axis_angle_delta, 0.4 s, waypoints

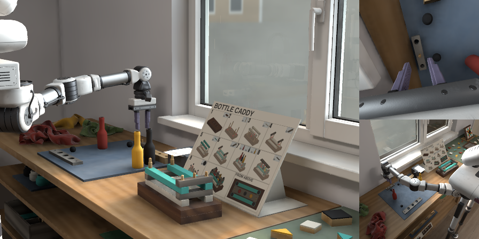R 868 273 99, -1 -1 -100, -100 -1 1, 37. Base. Camera -252 -1673 538, 55 82 -18, 83 -56 0

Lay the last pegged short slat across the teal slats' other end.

position: -0.2 0.2 -7.5; rotation: 0.44 -0.65 -0.62 0.7
base: 0.0 0.0 0.0
